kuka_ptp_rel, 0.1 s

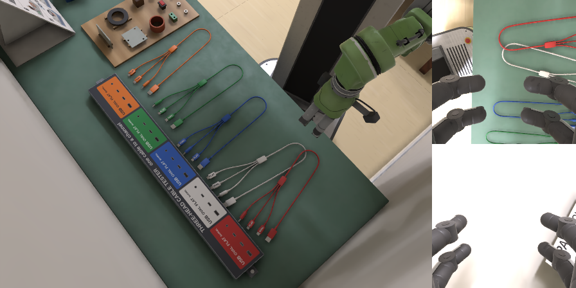R joints 34 -12 55 70 110 41 -10, 529 -645 385, 45 -89 4, -69 -38 -61, 79, tips 18 -47 147, 18 47 147, -18 47 147, -18 -47 147. L joints -21 -33 83 67 104 165 -71, 404 75 191, -1 1 -100, 96 -28 -1, 36, tips 18 26 131, 18 -26 130, -18 -26 131, -18 26 130. Torso joints 768. Base. Camera 873 3 980, -34 -12 -93, -49 87 6

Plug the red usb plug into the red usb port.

R: PTP_REL {A1 -0.57, A2 0.05, A3 -0.86, A4 0.24, A5 0.39, A6 -4.40, A7 0.74}
R: GRIP(78.8)
L: PTP_REL {A1 0.01, A2 0.25, A3 -0.77, A4 0.44, A5 0.98, A6 -1.04, A7 3.57}
SET_torso({t1 1.5})
